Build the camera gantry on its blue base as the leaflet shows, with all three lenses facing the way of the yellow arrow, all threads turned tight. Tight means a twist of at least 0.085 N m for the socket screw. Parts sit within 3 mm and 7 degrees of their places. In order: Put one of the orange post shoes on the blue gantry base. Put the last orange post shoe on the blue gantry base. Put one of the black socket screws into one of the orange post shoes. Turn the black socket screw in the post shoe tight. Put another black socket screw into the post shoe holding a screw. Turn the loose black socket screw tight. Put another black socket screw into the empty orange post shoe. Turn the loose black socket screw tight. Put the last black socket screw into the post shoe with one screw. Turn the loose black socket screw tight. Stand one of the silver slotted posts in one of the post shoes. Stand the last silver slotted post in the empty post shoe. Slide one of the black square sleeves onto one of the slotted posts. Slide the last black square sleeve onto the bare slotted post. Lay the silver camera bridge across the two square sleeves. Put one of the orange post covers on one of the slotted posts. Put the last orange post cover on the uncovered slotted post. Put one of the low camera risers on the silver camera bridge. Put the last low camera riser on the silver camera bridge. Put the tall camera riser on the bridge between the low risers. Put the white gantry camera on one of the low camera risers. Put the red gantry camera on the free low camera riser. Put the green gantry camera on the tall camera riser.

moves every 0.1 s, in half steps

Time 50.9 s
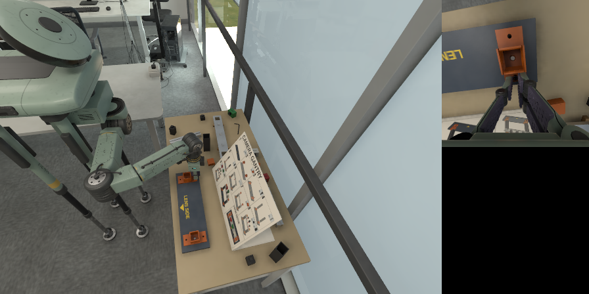C549 R476726395500600500491500600009e401668345

R499502496500566500500e496486501
R498502494500608500500
R497502492500608500500
R498502497500570500500
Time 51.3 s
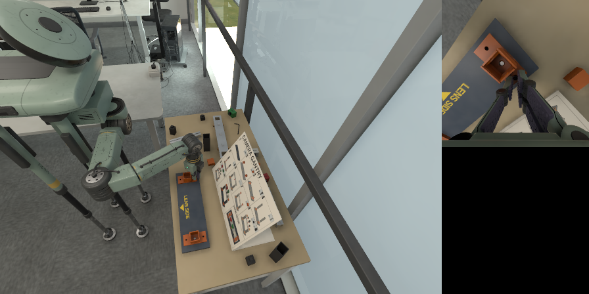C549 R476726394500600500558500581008e399666345

R499502498498520501510
R501502502498458501504e504500499
R502502503500416500500
R501502504500436500500
